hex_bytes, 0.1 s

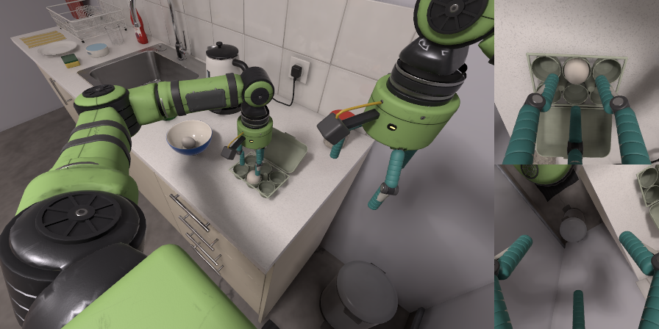R 185 283 235, 0 100 0, -74 0 68, 102. L 18 482 442, 0 100 0, -98 0 21, 50. Camera 579, 0 74 67, 100 0 0

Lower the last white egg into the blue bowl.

8008008008008008000017FF7FA874800800800826
